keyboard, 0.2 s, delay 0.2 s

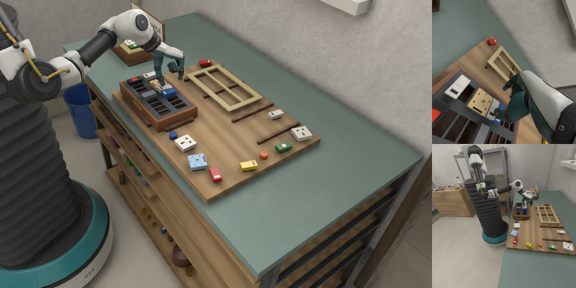R -116 642 1010, 9 98 -17, 80 3 60, 31, tips 15 15 124, 15 78 125, 7 43 70, -10 41 61, -22 40 56. Base. Camera 743, 3 67 74, 100 -4 0

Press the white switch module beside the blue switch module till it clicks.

> f9 middle 0 0 1 ring 0 0 1 little 0 0 1
